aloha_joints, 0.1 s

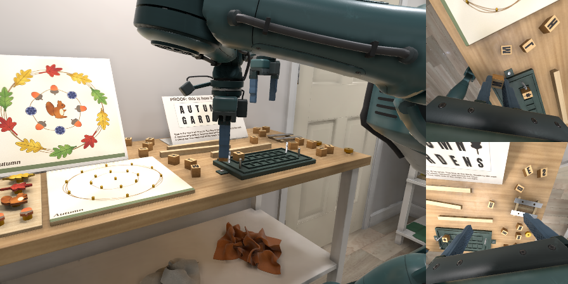R joints 104 57 -86 97 -80 104 -126, 460 -302 153, 0 1 -100, -21 -98 -1, 110. L joints 103 25 -98 103 -80 85 -80, 423 56 66, 1 0 -100, 39 -92 0, 23. Torso joints 280. Base. Camera 166 587 234, 46 -85 -25, -88 -48 2
[1.802, 0.434, -1.718, 1.795, -1.388, 1.480, -1.404, 0.21, 1.824, 1.001, -1.507, 1.692, -1.395, 1.819, -2.206, 1.00, 0.280, 0.000, 0.000, 0.000]

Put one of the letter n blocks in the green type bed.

[1.836, 0.274, -1.731, 1.774, -1.340, 1.434, -0.886, 0.00, 1.827, 0.999, -1.506, 1.691, -1.393, 1.823, -2.206, 1.00, 0.278, 0.000, 0.000, 0.000]
